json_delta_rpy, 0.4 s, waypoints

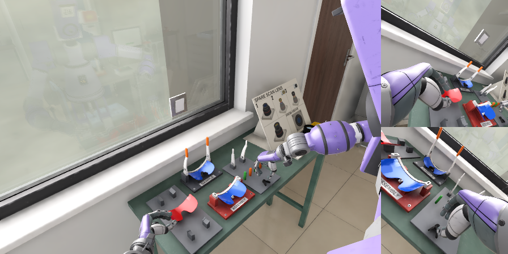R 410 -364 49, 0 0 -100, 100 -2 0, 26, tips 15 26 124, 23 68 125, 6 67 125, -10 40 66. L 536 82 116, -17 -89 -42, -98 19 0, 16, tips 15 -31 124, 23 -62 125, 6 -62 125, -10 -40 66. Base. Camera 137 398 759, 57 -64 -51, -77 -64 -6

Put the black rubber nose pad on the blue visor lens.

{"right": {"position": {"x": 0.0, "y": 0.9, "z": -31.7}, "rotation": {"roll": 0.3, "pitch": 0.4, "yaw": -0.9}, "thumb": {"thumb_x": 0.1, "thumb_y": -0.3, "thumb_z": 0.0}, "index": {"index_x": 0.0, "index_y": 0.2, "index_z": 0.0}, "middle": {"middle_x": 0.0, "middle_y": -0.5, "middle_z": -0.6}, "ring": {"ring_x": 0.0, "ring_y": -0.1, "ring_z": 0.0}}, "left": {"position": {"x": -0.3, "y": 0.0, "z": 0.3}, "rotation": {"roll": 0.1, "pitch": 0.0, "yaw": 0.0}, "grip": 0.17, "thumb": {"thumb_x": 0.0, "thumb_y": -0.1, "thumb_z": 0.0}, "middle": {"middle_x": 0.0, "middle_y": 0.4, "middle_z": 0.0}, "ring": {"ring_x": 0.0, "ring_y": 0.0, "ring_z": -0.3}}, "base": {"forward": 0.0, "left": 0.1, "turn_left": 0.0}}
